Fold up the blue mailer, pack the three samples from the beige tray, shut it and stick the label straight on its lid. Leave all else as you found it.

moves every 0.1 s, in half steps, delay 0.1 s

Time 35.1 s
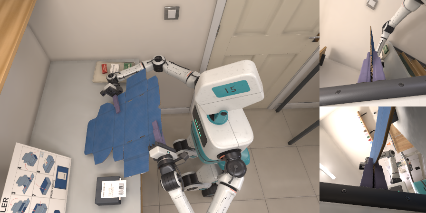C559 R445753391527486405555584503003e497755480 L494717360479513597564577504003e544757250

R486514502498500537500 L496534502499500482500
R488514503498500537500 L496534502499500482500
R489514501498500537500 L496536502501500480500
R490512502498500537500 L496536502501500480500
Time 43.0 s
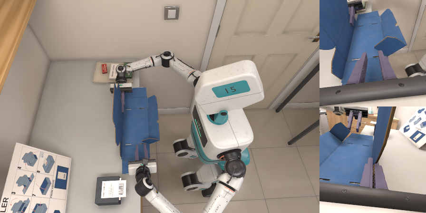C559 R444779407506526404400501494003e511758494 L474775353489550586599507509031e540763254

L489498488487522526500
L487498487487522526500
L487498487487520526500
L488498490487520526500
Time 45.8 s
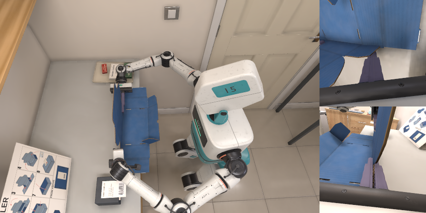C559 R443779407506526404400501494003e511758494 L445782346479581555505557418000e520753273

L561500554500492510500
L539500570500494510500
L513500580500494510500
L483500579501494508500
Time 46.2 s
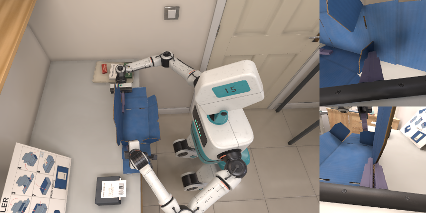C559 R444779407507526404400501493003e511758493 L458782360468579553505557418000e522755270

L462500570501496508500
L459502544
L469498519
L499488502
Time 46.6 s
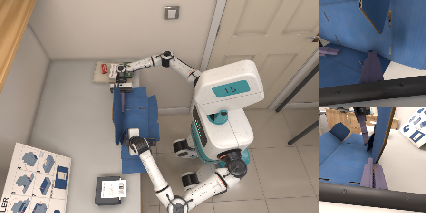C559 R443779407506526404400501494003e511758494 L452782372463577552504557418000e517754278

L529474493
L538456487500498500500
L536440488
L534434486
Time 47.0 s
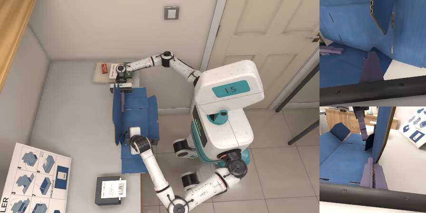C559 R443779407506526404400501494003e511758494 L456777371463577552505557418000e517752277

L531440484
L518464491
L506488499
hold
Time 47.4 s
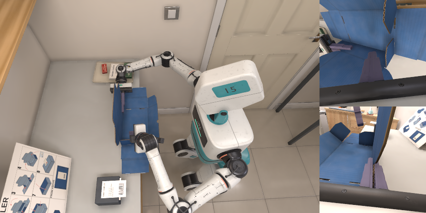C559 R443779407506526404400501494003e511758494 L462764368462577551505557418000e519745274

L500500500
hold
hold
L509504489510494490540
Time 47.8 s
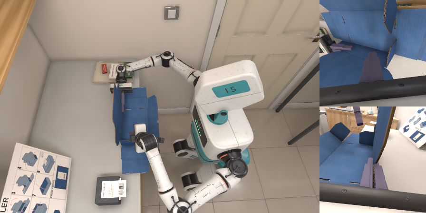C559 R443779407506526404400501494003e511758494 L462764369463577552505557418000e519745274

L518508478519486482540
L521510473523484480540
L522508476525484479540
L522508476525484479540
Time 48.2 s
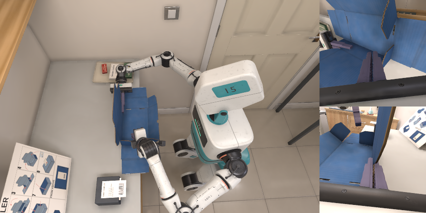C559 R443779407506526404400501494003e511758494 L465765365466574558518565427015e523750269

L520506475525484479540
L520508475523484478540
L520508475523484478538
L520506475525484479500
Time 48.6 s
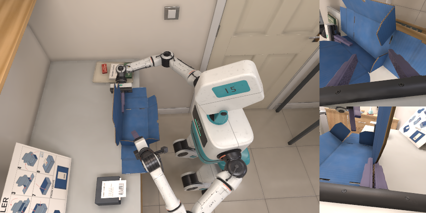C559 R443779407506526404400501494003e511758494 L470767359470568567538573443095e530757261

L520508475523484480500
L520506475523484480500
L520506475525484479500
L518506474523484478500
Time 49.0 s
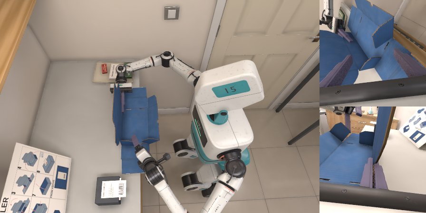C559 R443779407506526404400501494003e511758494 L474768353471559575556575463114e540763254

L518506474523484478500
L520506475525486479500
L520510475523486480500
L529520477523486485500
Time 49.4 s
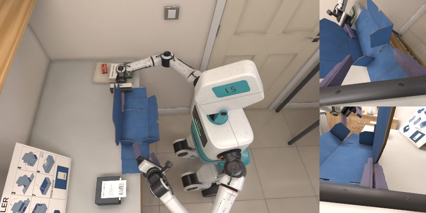C559 R443779407506526404400501494003e511758494 L479770348470549582571569485114e552767248

L540532479520486491500
L552552483513490500500
L562566490507494511500
L565570493506496515500
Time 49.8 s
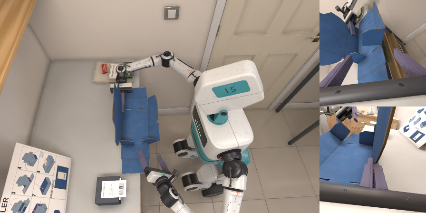C559 R443779407506526404400501494003e511758494 L487777343464539585576565502114e570768242

L563574494506498512500
L547582499504498508500
L526588506501498506500
L500588510e494542511
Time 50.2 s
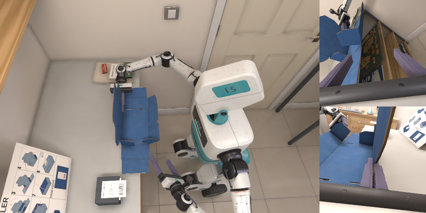C559 R443779407506526404400501494003e511758494 L500794342458532585569572507114e589765240

L477576512
L456530511
L448482507
L463450504
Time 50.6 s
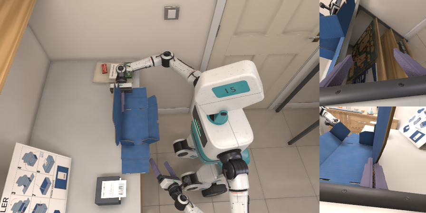C559 R443779407506526404400501494003e511758494 L496808345458531585568573508114e584775243

L486434504
L494428511500500500500
L494428521
L492430529
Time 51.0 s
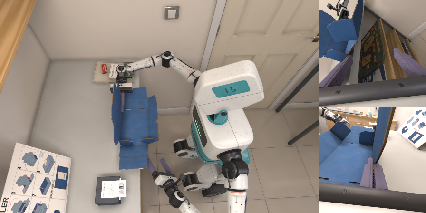C559 R443779407505524403400501495003e512759494 L491795346458532585569572507113e579772243

L491432534
R501504498505498504500 L490438538
R500504500 L492444542
L492460548
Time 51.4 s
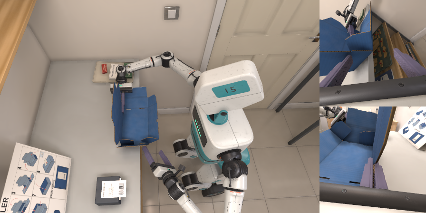C559 R443779407506524403400501494003e511759494 L489780353458532585569572507113e570770243

L493478551
L488486544e448502520
L478484534e451500520
L470478522
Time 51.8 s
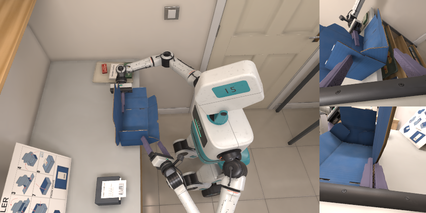C559 R444779407507526404400500493003e511758493 L486773364458531585568573507114e555771248

L467474509
L476480501
hold
hold
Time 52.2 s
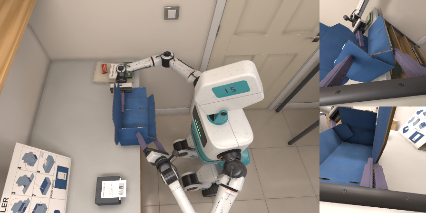C559 R443779407506525403400500494003e511759494 L481769366458532585569572507114e550771250

hold
L499500502500500500460
L499500502500500500460
L499500502500500500460
L499500502500500500460
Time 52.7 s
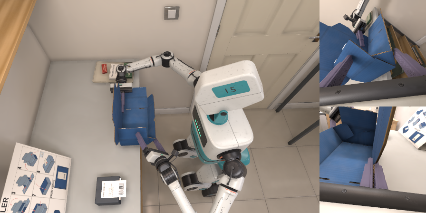C559 R443779407506525403400500494003e511759494 L481769366458532585569572507108e550771250

L500500500500500500468
hold
hold
L496504502491502498500
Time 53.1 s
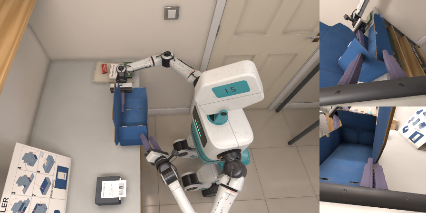C559 R443779407505525403400500494003e512758494 L481769366458532585569572507056e550771250

L489508504478502492500
L488510506468502489500
L489508507466502488500
L495508506466502488500
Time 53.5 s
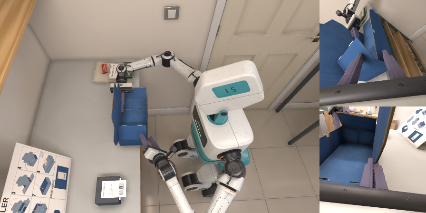C559 R443779407504526403400500496003e512758494 L480769366461545580572569497055e543766253

L496506505465502490500
L500508503465502490500
L503506500466502491500
L504508498465502492500
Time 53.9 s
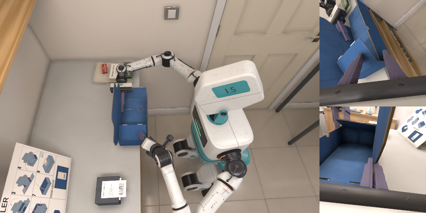C559 R443779407504526404400500495003e512758494 L480770367466567566578560479055e531755260

L504510498465502492500
L504512495465504492500
L499512494465506492500
L499514494465508490500
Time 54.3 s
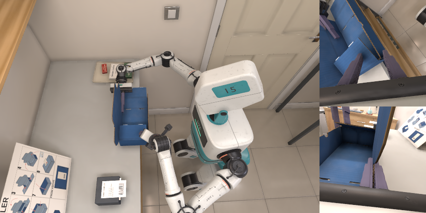C559 R443779407505526404400500495003e512758494 L480771367471585544580547462056e520741272

L499518494468510489500
L499520494472516490500
L501520496475524490500
L501520498479528491500
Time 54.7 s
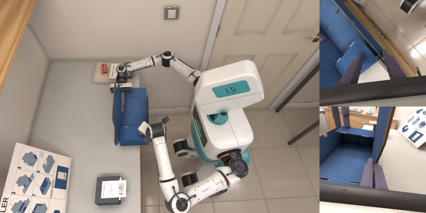C559 R443779407505526404400500495003e512758494 L480772366479594528578533448055e516735280

L502518501483532492500
L500518500485534493500
L497518500488534493500
L493516499489534494500
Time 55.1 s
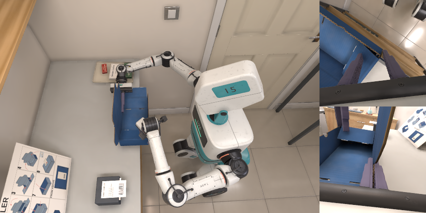C559 R443779407505526404400500495003e512758494 L480775366488598519565522427055e513734287

L490516500489534494500
L487514500491534495500
L484514500491534495500
L479518501490534497500
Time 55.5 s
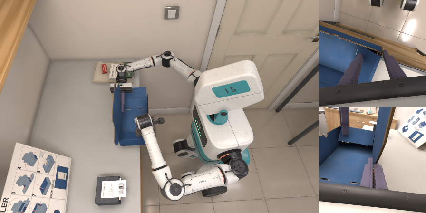C559 R443779407505526404400500495003e512758494 L478777366496599513545514412055e511734293

L473520502490534500500e493492531
L470522499490534500500e495482532
L467522499487532500500e496482537
L465520492489526501500
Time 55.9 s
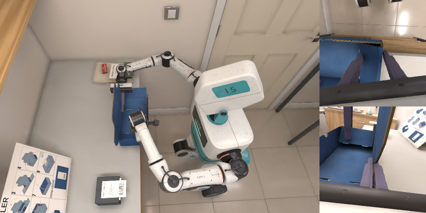C559 R443779407505526404400500495003e512758494 L472781367501600505517505402055e509731302

L462518480493518502500
L472514477496508502500
L486506489
L497500497499500502500
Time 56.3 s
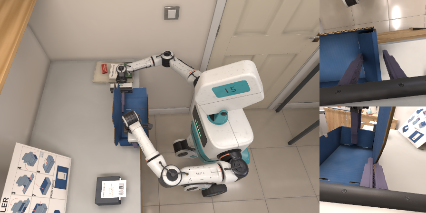C559 R443779407505526404400500495003e512758494 L466784363501600500506500400055e509732304

hold
hold
R501502496 L500500497 B500500499
R501502493 L499500494500498500500 B500500495
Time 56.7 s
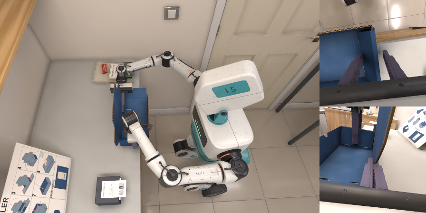C559 R443779407505526404400500495003e512758494 L466784363500600500506500400055e509732304

R500502490500496500500 L499500492 B500500491
R499502489 L500502490500498500500 B500500487
R496502486500494500500 L503502487500496500500 B500500483
R494502482500494500500 L504502483498496499500 B500500481
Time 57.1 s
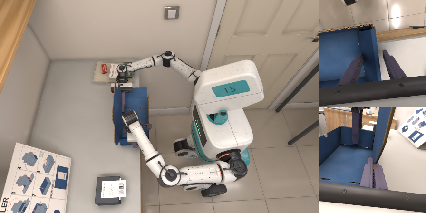C559 R444779408504526403400500496003e513759495 L465784365500600500504500400055e507732304

R493502477500494500500 L500500477498494499500 B500500481
R494502472499494502500 L503500474500494500500 B500500481
R493502471499492502500 L501502473500494500500 B500500482
R491502472500492500500 L503502474500494500500 B500500485
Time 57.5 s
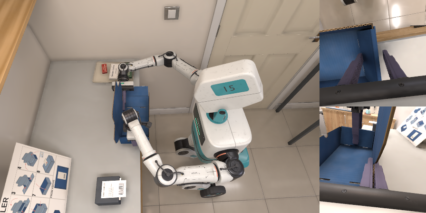C559 R445779411503526403400500497003e516760494 L465784367500600500502500400055e503732304

R493502474500494500500 L502502476498494499500 B500500489
R493502477499494502500 L500500477498494499500 B500500493
R493502477499494502500 L501500480500494500500
R495502481 L501500483
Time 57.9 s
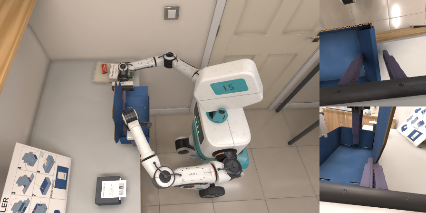C559 R444779410504526403400501496003e514760492 L465784366500600500504500400055e502732301

R496502486499496502500 L500500487500498500500
R496502492 L501500493
L500502497
hold
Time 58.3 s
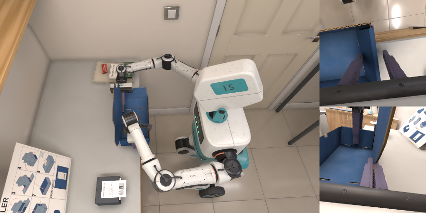C559 R444779407506526404400501494003e512761490 L466784363500600501505501400055e502733300

hold
R500500500500500500500 L500498497500500500460
L499496494500500500460
L501496493500500500460
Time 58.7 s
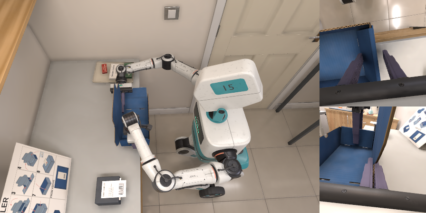C559 R444779407506526404400501494003e512761490 L466784363500600501505501400055e502733299

L501496493
L499496492500500500464
L499498489496500499500
L500500490483498499500e499476527
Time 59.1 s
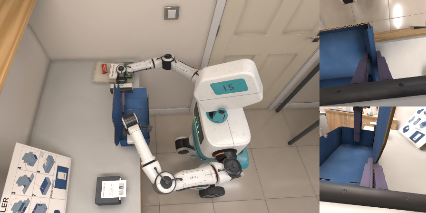C559 R444779406506525403400501494003e512761490 L466783362500600502505502400020e503732298

L500504490470498499500e500460548
L500506487463500498500e501458562
L502508488461500497500e501464572
L500508490461500497500e503468579
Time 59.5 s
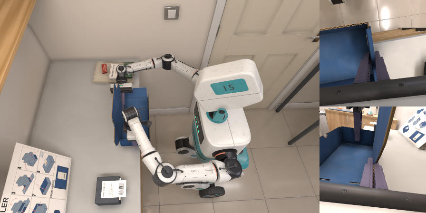C559 R444779407506525403400501494003e512761490 L466782361501599486505486401015e503726305

L502508488457500496500e505472589
L502506488454498496500e509478597
L502504488456498498500e512486594
L502504491467500499500
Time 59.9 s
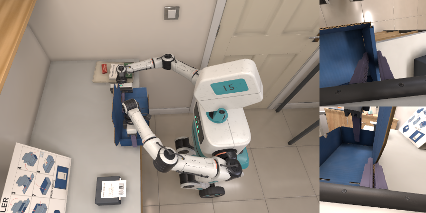C559 R444779407506526404400501494003e512761490 L466782359503594465505465407025e504719318

hold
hold
L501506493474500500500e506504551
L500504490466500498500
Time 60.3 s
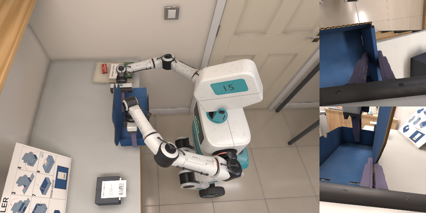C559 R444779407506526404400501494003e512761490 L466782359503591458505458409028e505718325

L500502490463500498500
L503504490464498500500
L503504490470498499500
hold
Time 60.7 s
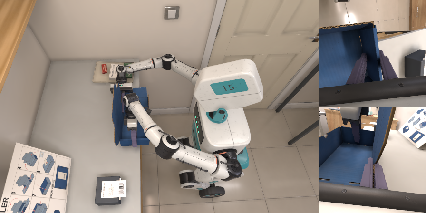C559 R444779407506525403400501494003e512761490 L466781359503585448505448415033e506719332

hold
L500512490
L500516490
L502520491
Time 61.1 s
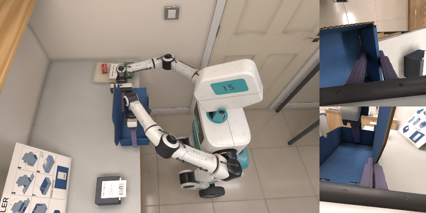C559 R444779407506526403400501494003e512761490 L466782359503585447504447415034e506719333

L502522491
L502526491
L502528491
hold
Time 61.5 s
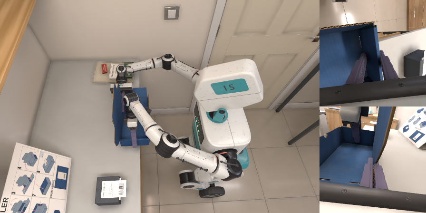C559 R444779407506526404400501494003e512761490 L466782359503584446505446416035e506720334

hold
hold
L501516493486500499515
L501504493488500498500
L499502494500500500500
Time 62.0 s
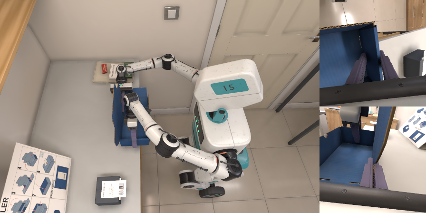C559 R444779407506526404400501494003e512761490 L466782358503584445504445416039e506720334

L500500500514500501500e502476468
L499500504527500501500e505464453
L498502506532500502500
L497504507533500501500
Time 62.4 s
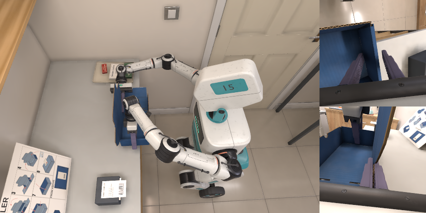C559 R444779407506526404400501494003e512760490 L465782359502591458504458409050e506716327

L498506509533500501500
L499508507533500501500
L499510507534500502500
L499510507534500502500
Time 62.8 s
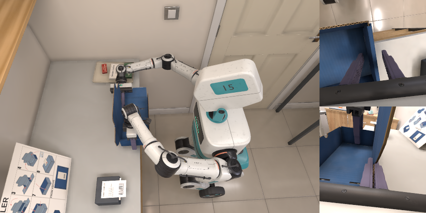C559 R444779407506526404400501494003e512761490 L465784360501598482505482402050e506714312

L501510506531500499500
L502506504518500499500
hold
hold
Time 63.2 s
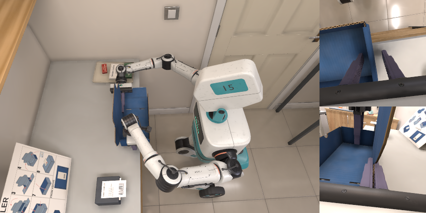C559 R444779407506526404400501494003e512761490 L465785361500600500505500400050e507717299

L498500499500500500500
R500502500500500500527 L500500500500500500460
L502500501500500500460
L502500501500498500460
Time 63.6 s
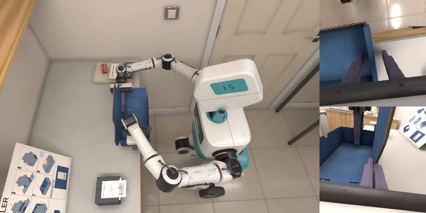C559 R443779407506526404400501494003e512761490 L465785361500600500505500400047e507717299

L503500500500498500465
R499500507 L503500500
R500502536502500501500
R499504568
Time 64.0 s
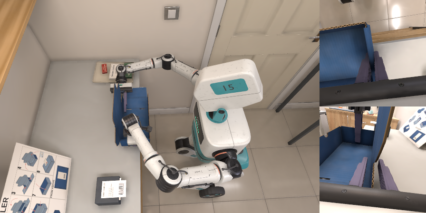C559 R444779408506526404400501494030e512761490 L466785361500600501506501400009e507717299

R502504581504500501500
R503506579506500499500
R504506575507500501500
R509508566510500500500
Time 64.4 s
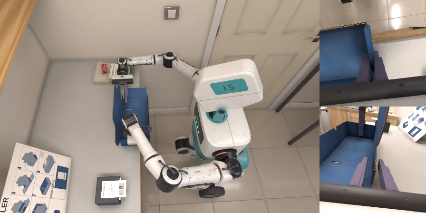C559 R444780426506529405400500494030e515759493 L466785362500600501506501400009e507717299

R530508539513498500500
R549508509513498500500
R554506484
R549502468
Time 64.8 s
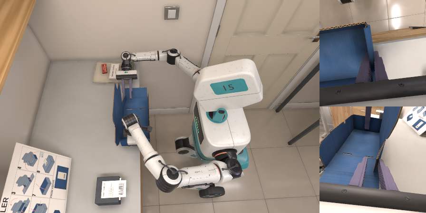C559 R453782431506537407400500494030e524757500 L466785361500600500505500400009e507717299

R541500459
R533498452
R520498447e505492504
R507500444500500500500
